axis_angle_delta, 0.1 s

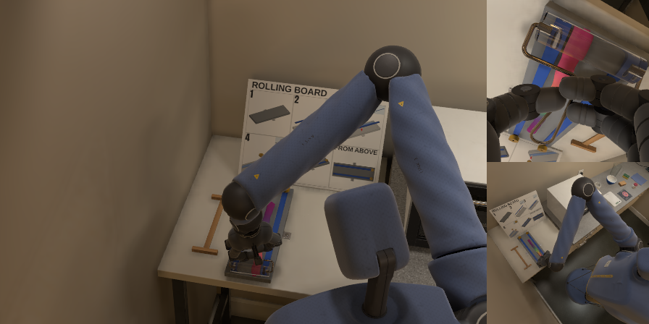R 623 135 63, 43 -14 -89, -3 99 -16, 0, tips 0 -13 160, 15 2 154, -15 10 162. Base. Camera -790 327 1527, 77 -9 -63, -12 -99 0

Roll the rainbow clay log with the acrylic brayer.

position: 0.2 -0.3 -0.3; rotation: -0.36 -0.88 0.32 0.4; gripper: 0.0; thumb: 0.0 0.4 -0.3; index: 0.0 0.6 0.6; middle: 0.0 -0.4 -0.3
base: 0.0 0.0 0.0
